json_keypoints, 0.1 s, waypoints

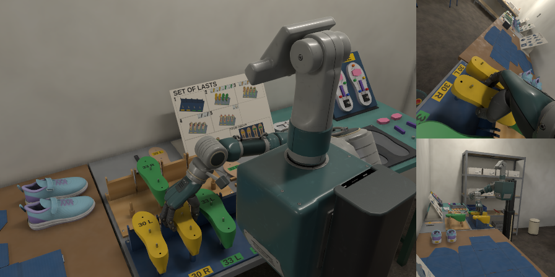R 368 101 113, -2 -1 -100, 15 99 -1, 49, tips 15 13 124, 23 76 126, 6 78 125, -10 43 56, -22 42 51. Base. Camera -324 462 880, 71 -46 -53, -56 -83 -3
{"arm": {"points": [369.6, 101.8, 233.1, 362.5, 66.7, 113.5, 372.6, 135.0, 112.7], "thumb": [14.7, 13.1, 124.5], "index": [23.0, 75.8, 125.5], "middle": [6.1, 78.5, 124.9], "ring": [-10.0, 43.2, 55.7], "little": [-21.9, 41.7, 50.7]}, "base": [0.0, 0.0, 0.000]}

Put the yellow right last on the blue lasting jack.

{"arm": {"points": [370.1, 101.5, 220.5, 364.1, 73.6, 100.8, 372.1, 127.6, 100.3], "thumb": [17.6, 54.1, 112.4], "index": [21.0, 53.7, 120.3], "middle": [5.2, 58.4, 118.9], "ring": [-10.2, 43.5, 55.5], "little": [-21.3, 41.3, 51.6]}, "base": [-0.3, -0.7, 0.000]}
